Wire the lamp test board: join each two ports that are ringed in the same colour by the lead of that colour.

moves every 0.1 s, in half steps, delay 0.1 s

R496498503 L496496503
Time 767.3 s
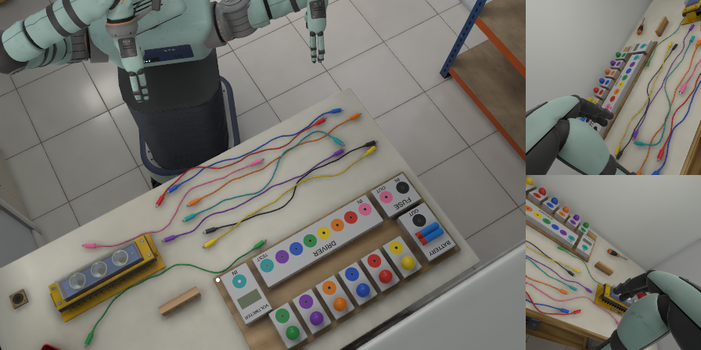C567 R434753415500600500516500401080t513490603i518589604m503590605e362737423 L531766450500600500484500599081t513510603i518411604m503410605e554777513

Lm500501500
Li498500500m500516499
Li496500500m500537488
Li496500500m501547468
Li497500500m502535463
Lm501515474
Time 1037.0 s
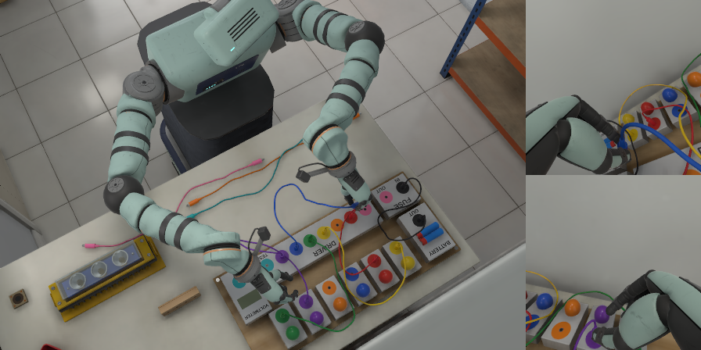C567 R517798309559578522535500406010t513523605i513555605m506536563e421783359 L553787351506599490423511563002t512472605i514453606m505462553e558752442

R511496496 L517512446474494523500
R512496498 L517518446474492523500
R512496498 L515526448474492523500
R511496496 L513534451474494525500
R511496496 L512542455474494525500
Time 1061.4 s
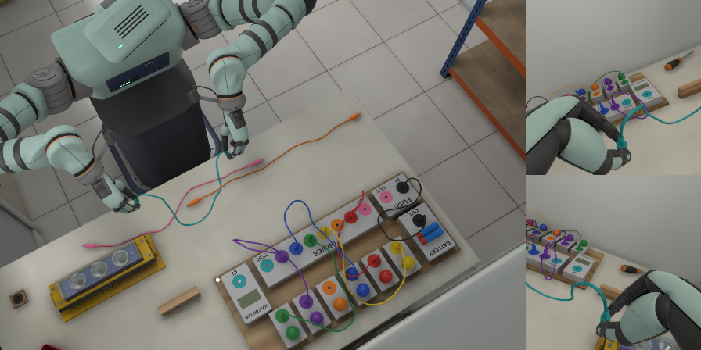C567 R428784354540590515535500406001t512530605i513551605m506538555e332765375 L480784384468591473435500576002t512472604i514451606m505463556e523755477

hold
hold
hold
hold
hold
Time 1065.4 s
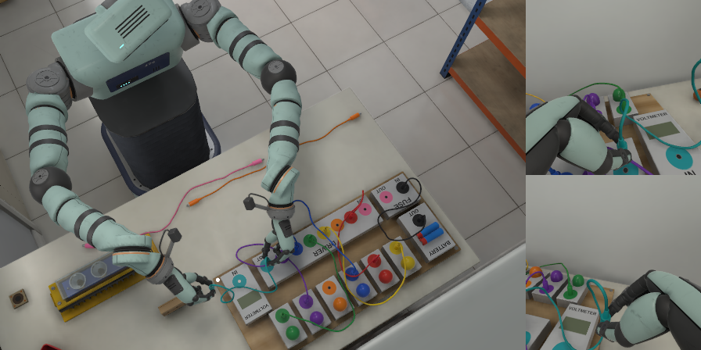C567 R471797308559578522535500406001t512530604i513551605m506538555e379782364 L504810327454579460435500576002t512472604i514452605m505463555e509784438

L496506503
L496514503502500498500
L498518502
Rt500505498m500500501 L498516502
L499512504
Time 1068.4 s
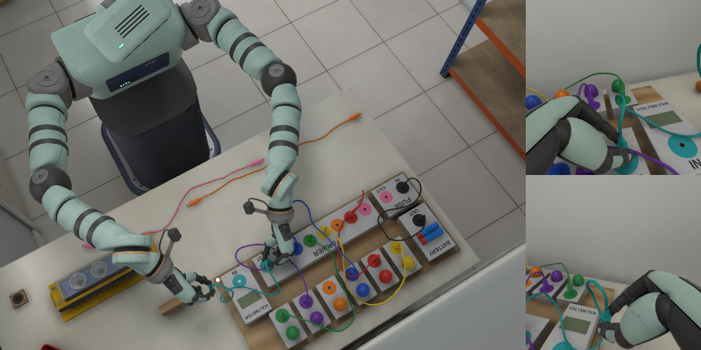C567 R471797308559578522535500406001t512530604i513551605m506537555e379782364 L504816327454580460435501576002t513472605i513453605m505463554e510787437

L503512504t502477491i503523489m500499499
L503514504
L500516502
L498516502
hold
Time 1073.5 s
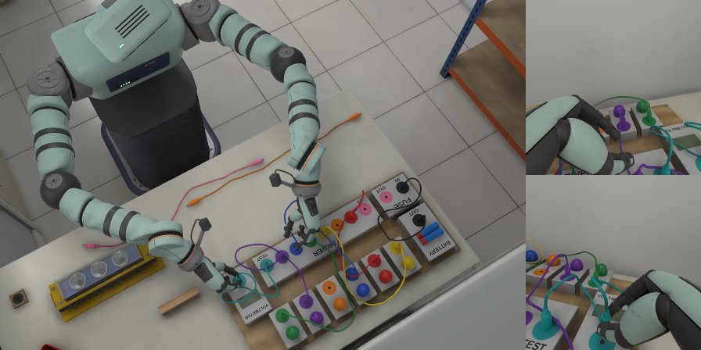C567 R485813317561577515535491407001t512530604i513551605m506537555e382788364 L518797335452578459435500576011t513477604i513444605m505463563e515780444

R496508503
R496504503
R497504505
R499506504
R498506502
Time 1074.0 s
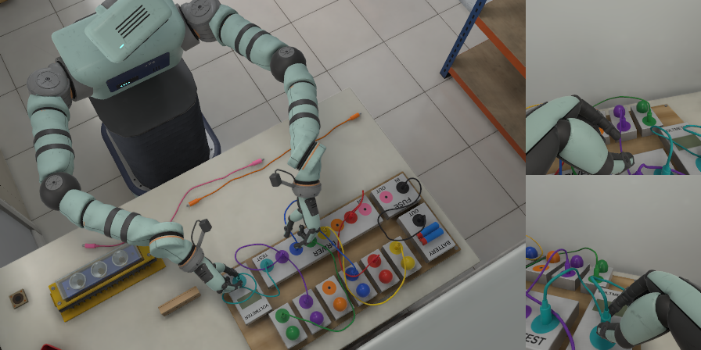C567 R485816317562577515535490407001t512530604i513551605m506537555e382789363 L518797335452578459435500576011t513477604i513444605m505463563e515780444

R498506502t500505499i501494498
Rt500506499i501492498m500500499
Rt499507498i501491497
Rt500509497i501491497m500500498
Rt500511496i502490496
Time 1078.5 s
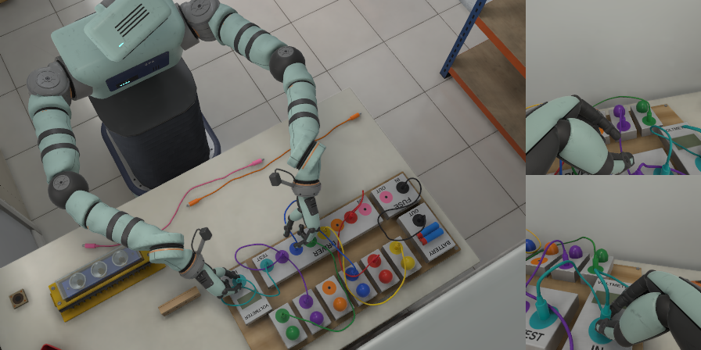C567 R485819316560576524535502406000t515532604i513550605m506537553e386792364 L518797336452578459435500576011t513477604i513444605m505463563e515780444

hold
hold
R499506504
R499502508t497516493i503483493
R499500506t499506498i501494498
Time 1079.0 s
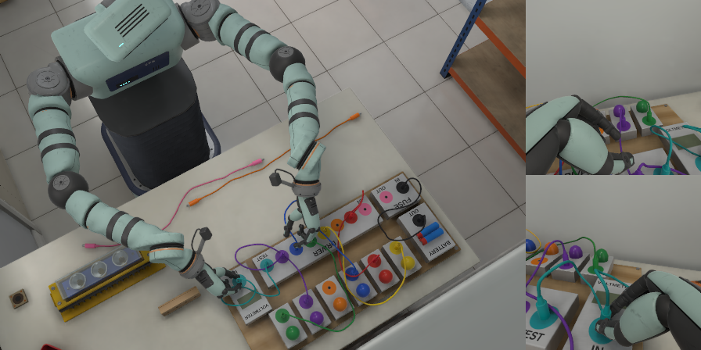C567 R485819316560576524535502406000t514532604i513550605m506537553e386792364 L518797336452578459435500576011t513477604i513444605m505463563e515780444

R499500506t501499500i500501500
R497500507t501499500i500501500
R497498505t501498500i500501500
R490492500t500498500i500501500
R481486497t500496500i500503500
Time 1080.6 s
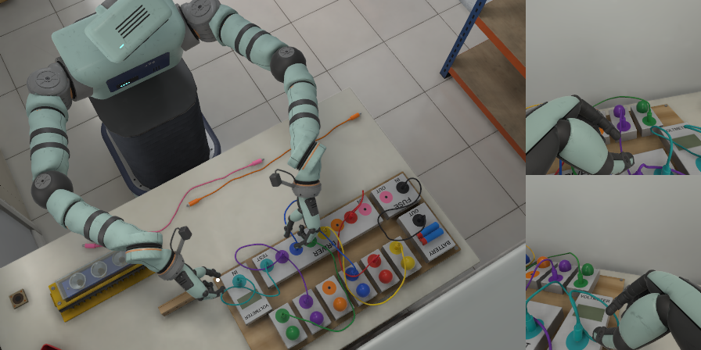C567 R476806312560577524535502406009t513524604i513555605m506536562e378786363 L518797335452578459435500576011t513477604i513444605m505463563e515780444

hold
Rt500498500i500502500
Rt499492502i499510502
Rt499480502i499522502
Rt500472500i500528499
Rt501475497i501522496
hold
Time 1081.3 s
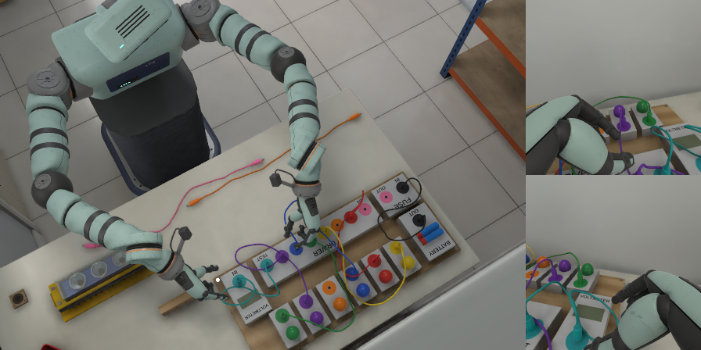C567 R476806312560577524535502406045t512501606i512581606m506536562e378786363 L518797335452578459435500576011t513477604i513444605m505463563e515780444

hold
Rt500497499
hold
R499496504496500503500t500508500i500495499
R499498504493500507500t500512497i500489492
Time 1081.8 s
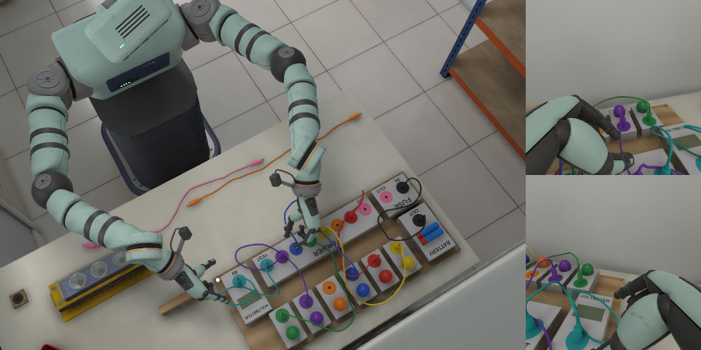C567 R476806312559577524535502406058t513490603i513585605m506536562e378786363 L518797335452578459435500576011t513477604i513444605m505463563e515780444

R503498504488498512500t500514491i500488490e522490508
R507500503481496518500t500513487i500490487
R507502505476496523500t500511490i500491492
R509502504476496525500t500510494i500490496
R509504504476496525500t501510498i501491499
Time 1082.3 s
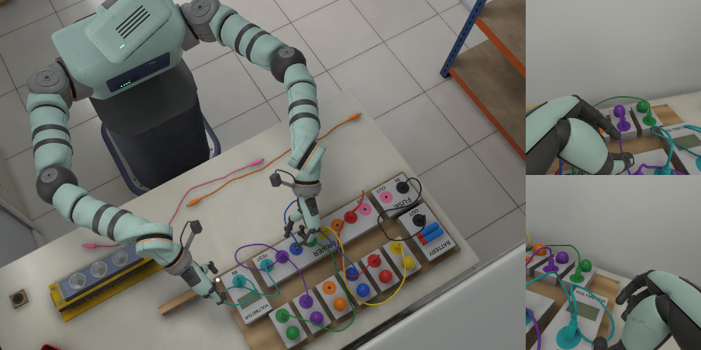C567 R477808312545588512538493408027t513511592i513566592m506536562e382782365 L518797335452578459435500576011t513477604i513444605m505463563e515780444

R509504504474496525500t501511499i501495500
R509504506474496525500t501508500i501495500
R509506506474496527500t500502500i500499500
R511508506476496525500t499495499i500497499m500500499
R514512508476494525500t500496500i500498500m500501500
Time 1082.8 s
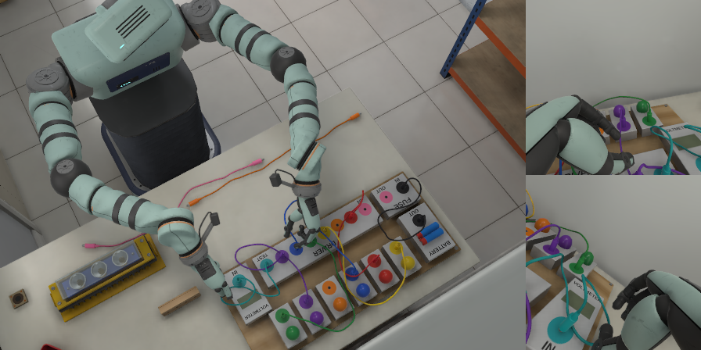C567 R479810312525597493544483412012t514523591i514558591m506536562e390780368 L518797335452578459435500576011t513477604i513444605m505463563e515780444

R514516510481496520500t500502500
R514516512490498510500i500499501
R515516514
R513514514t500501499i500497499
R510508512t500501500i500499500
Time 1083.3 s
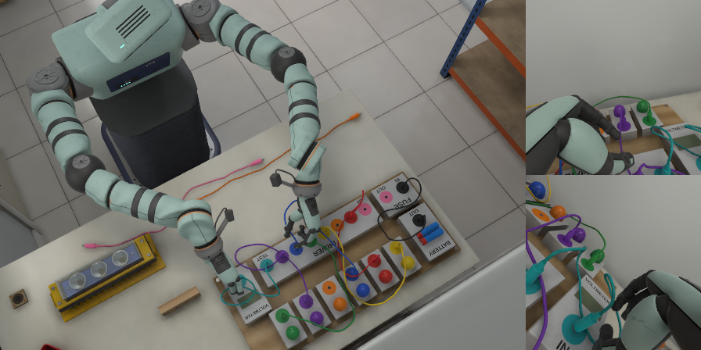C567 R484815314511598481550478416011t514522590i514556592m506537562e398781371 L518797335452578459435500576011t513477604i513444605m505463563e515780444

R506504509i500498499
R503500506i500501500
R499498504
hold
hold
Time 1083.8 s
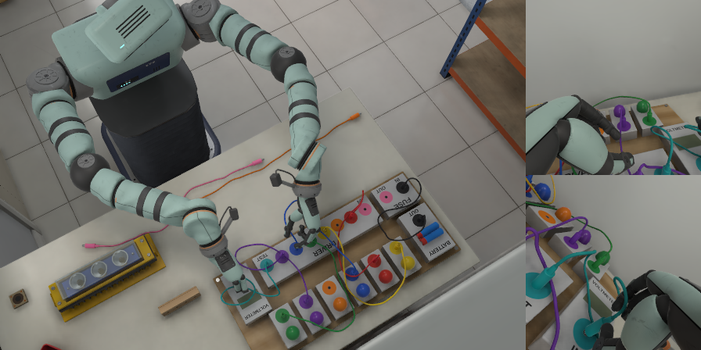C567 R486816315511598481550478416010t514523590i515555591m506537562e400782373 L518797335452578459435500576011t513477604i513444605m505463563e515780444

hold
hold
R494496503
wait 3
R496498503
R496500503t500503499i500497499m500499499
Rt501502500i500498500m500499500
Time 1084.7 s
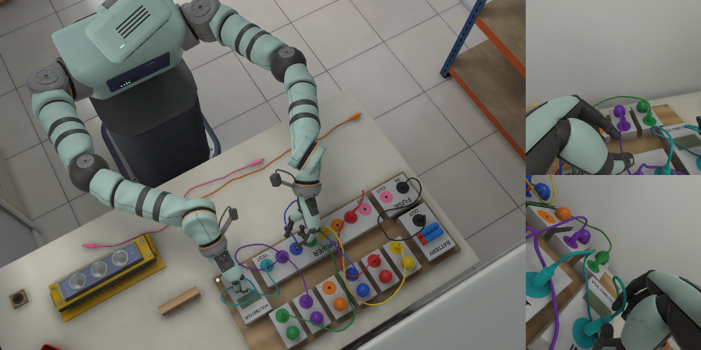C567 R486816315511597481550478416010t514523590i515555591m506537562e400782372 L518797335452578459435500576011t513477604i513444605m505463563e515780444

Rt501504500i501496500
Ri500496501
Rt500503500i500496500
Ri500495500
Rt500502500i501495500
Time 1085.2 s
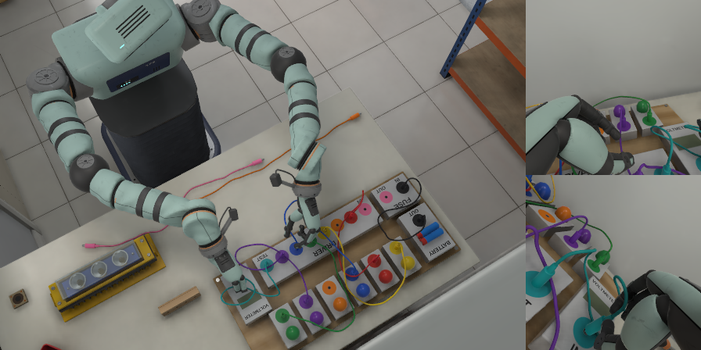C567 R486817315511598481550478416003t515528590i515550592m506536562e400782372 L518797335452578459435500576011t513477604i513444605m505463563e515780444

Rt500503500i501495500
Rt500503500i501495500
Rt500501499i500498499
Rt500504498i500496497m500500498
Rt501506497i501494496m500500497
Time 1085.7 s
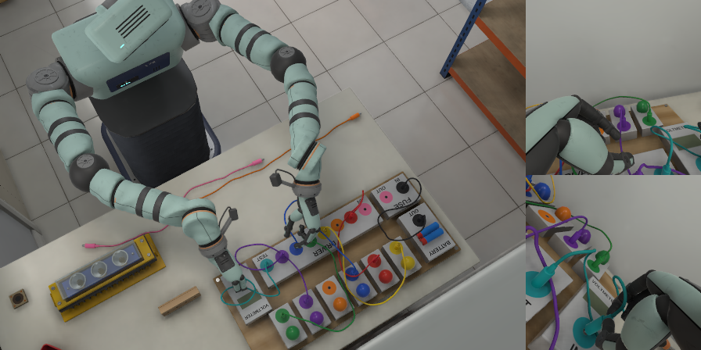C567 R486816315511597481550478416000t515529591i516545592m506536562e400782372 L518797336452578459435500576011t513477604i513444605m505463563e515780444

hold
Ri501495498m500500497
Rm500500497
hold
Rt500506498i501495497m500500497
R497498505t500507497
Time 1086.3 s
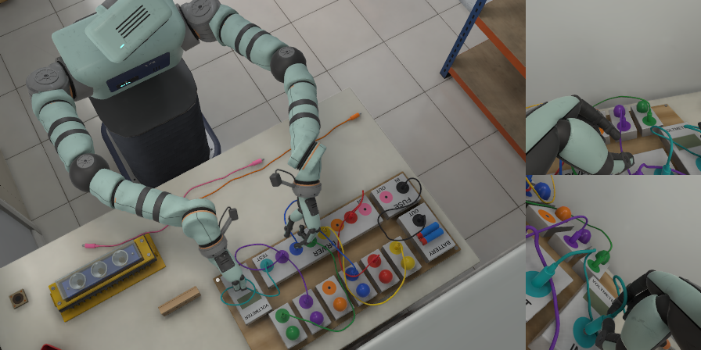C567 R486817315511598481550478416000t515529591i516545592m506536557e400782372 L518797336452578459435500576011t513477604i513444605m505463563e515780444

R497502505i501494496m500500497
R497508505t501507497
R499516504m500501498
R500524502e511512504
R500530500
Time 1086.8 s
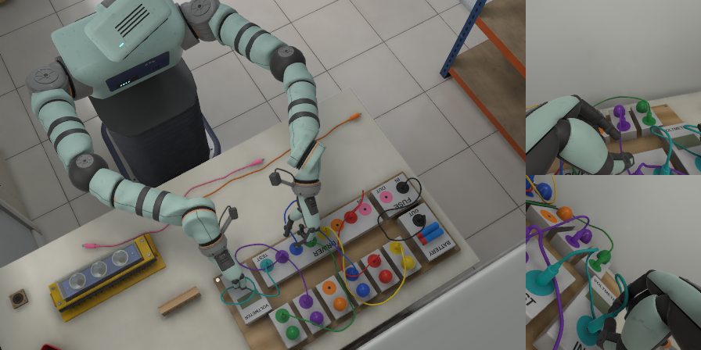C567 R486817316512597481549477416000t514530589i516546591m506537553e399783372 L518797336452578459435500576011t513477604i513444605m505463563e515780444

R500532498
R499528496
hold
hold
R500512498
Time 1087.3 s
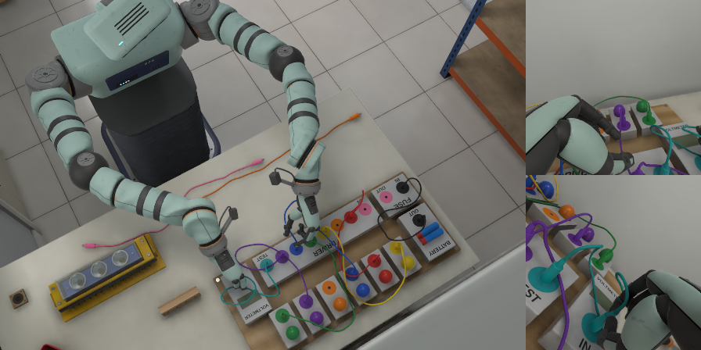C567 R486819316512597481549477416000t515531588i516547590m506537553e400783372 L518797336452577459435500576011t513477604i513444605m505463563e515780444

R500502498
R500496498
R500494498m500501500
R498494500t501504499i501498498m500500502
R496494501t500498500i499505500m500499506
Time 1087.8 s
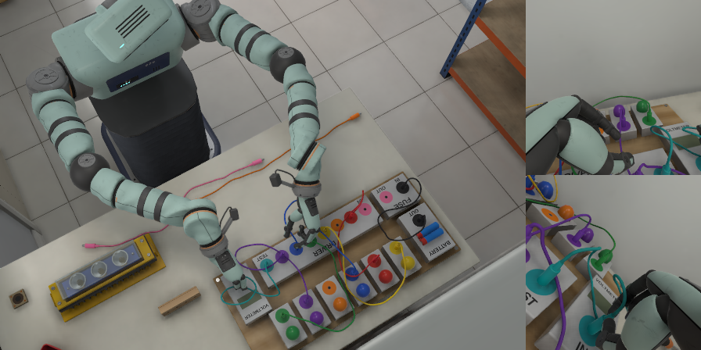C567 R486818315511598481550478416000t515529590i516545591m506538553e400783373 L518797336452578459435500576011t513477604i513444605m505463563e515780444

R496494501t500495500i499510500m499500507
R496492503t499494500i498510501m499500505
R490490502t500495500m500500504
R483486497t500498500
R478480492
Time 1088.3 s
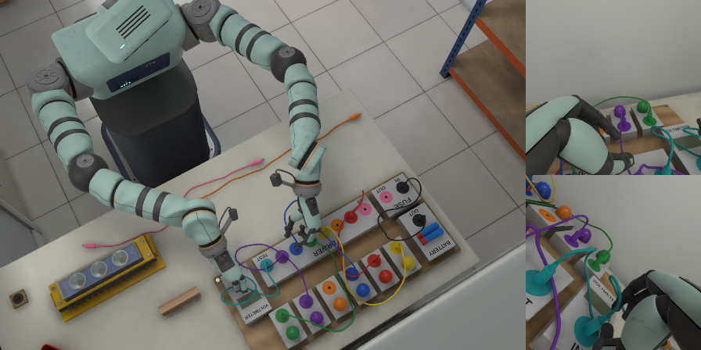C567 R485817315511597481550478416010t514523590i514555592m505537561e399782372 L518797336452578459435500576011t513477604i513444605m505463563e515780445

R474472489m500500501
R472464489
R472458489
R478458492
R482466493
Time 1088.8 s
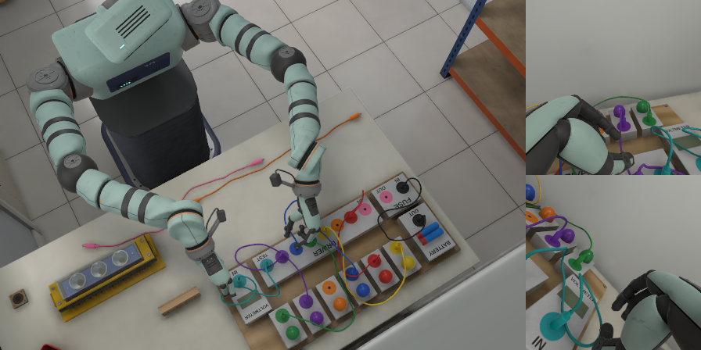C567 R479808311512597481550478416011t514523590i514556592m505537562e394778370 L518797335452578459435500576011t513477604i513444605m505463563e515780445

R489482498
R494492501
hold
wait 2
Rt500498504i499503505
Rt500489511i498513511
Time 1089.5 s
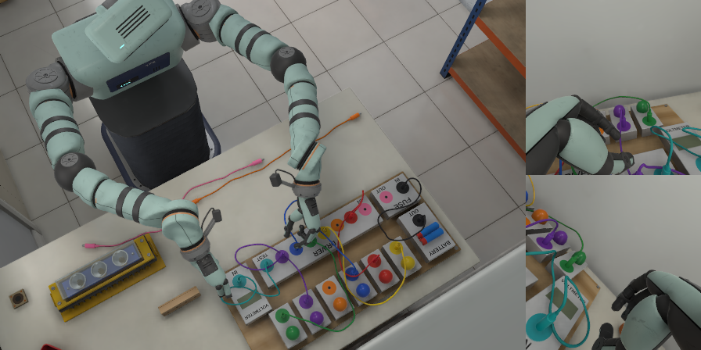C567 R478805310511597481550478416011t514523590i514556592m505537562e393777370 L518797335452578459435500576011t513477604i513444605m505463563e515780444

Rt499477514i498525512
Rt501471509i500525507
Rt499479502i501518500
Rt499488498
hold
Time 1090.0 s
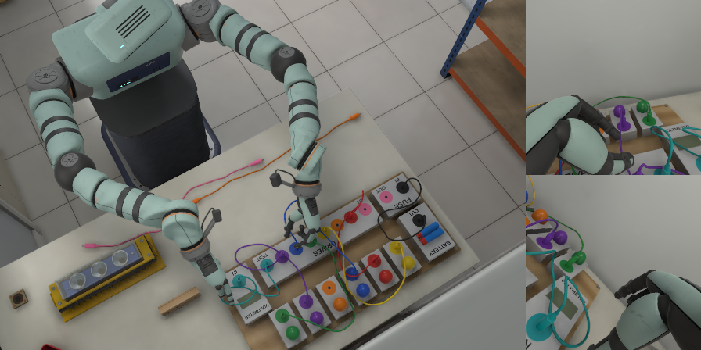C567 R478805310511597481550478416056t514493604i513587604m505537562e393777370 L518797335452578459435500576011t513477604i513444605m505463563e515780444

hold
hold
hold
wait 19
R495486505498502502500t500508502i500492502 L495492505503502493500
R491474508499506506500t500514502i500486502 L494484509506502487500
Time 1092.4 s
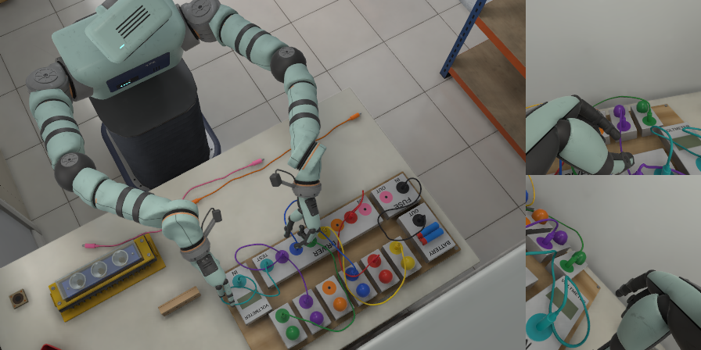C567 R478805310511598481550478416061t513489603i513589604m505537562e393777370 L518797335452578459435500576011t513477604i513444605m505463563e515780444

R474462513499510514500t500516501i500484501 L487480519511502480500
R457458520498514521500t500512500i500488500 L483480532515504473500
R440464527498516523500t499510500i500489500e487464504 L479484540519504468500
R428474529498516525500t499511500i500488500 L476488547519504468500e499464516
R420484531498516525500t500512500i500488500 L475492551519506468500
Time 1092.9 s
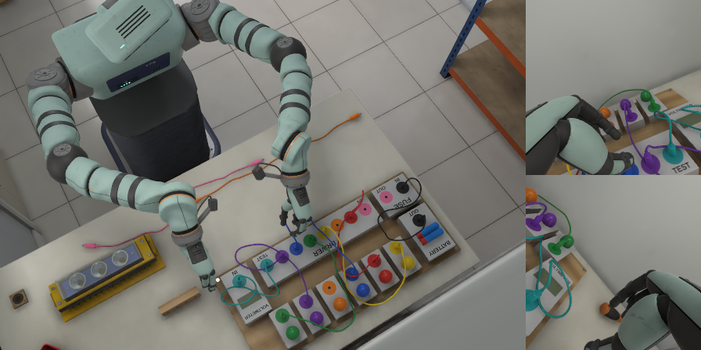C567 R467796314493597479543484411030t513509605i513567606m505537562e391769372 L515794343472592471438505578011t513477604i513444605m505463563e515773447

R417490534498516525500t500510500i500494500 L473496554519506468500
R417498534498516525500t500508500i500495500 L474500556519504470500
R416502532498516525500t500502499i500494499 L472500558519504470500
R414504532500516522500t500501500i500497500 L470502560521506468500
R415504534500516522500t500502499i500498499 L471504562521506468500
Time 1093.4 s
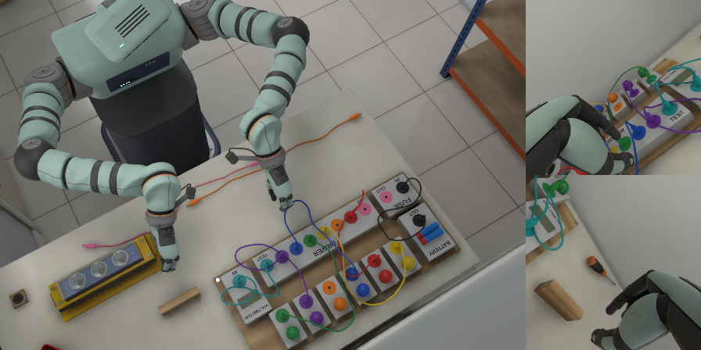C567 R446795322471593479533489406012t513521605i513556605m505537562e378761371 L510794357497599486443510582011t513477604i513444605m505463563e517764455

R415508534500516522500t500507499i500495499m500500499 L469506565519504470500
R415510534498516523500t500501500i500499500m499500500 L469508565519504470500
R416512532498516523500t500503499i500497499m500500499 L469510565521504468500
R418516531500516522500t500498501i500503501m500500501 L469512563521504468500
R418520531500516522500 L470516560521506470500
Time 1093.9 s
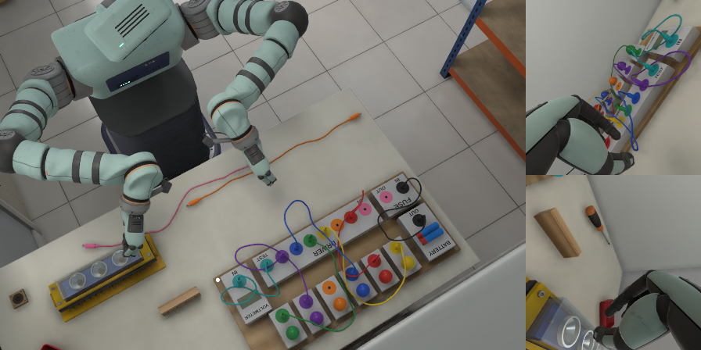C567 R420798331448584483520493402007t513525604i513552604m505537562e365755373 L502797377531595505451512587011t513477604i513444605m505463563e516757460

R422522531500516522500 L472520560519506470500
R426528530500516522500 L472524558519504468500
R432532527500516522500 L472528556521504468500
R439538523500514520500 L473536552521504470500
R449544520499514518500 L476546547519504470500
